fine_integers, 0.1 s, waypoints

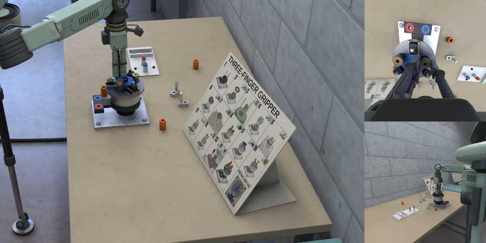R 612 -35 159, 1 0 -100, -34 94 0, 23. Base. Camera 923 -1683 1139, -5 81 -58, 100 8 3
61170,-3496,15915,-5487,30855,-58,2264,0,0,0

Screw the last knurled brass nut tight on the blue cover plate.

60937,-3384,15822,2966,31287,-23,1522,-35,8,3
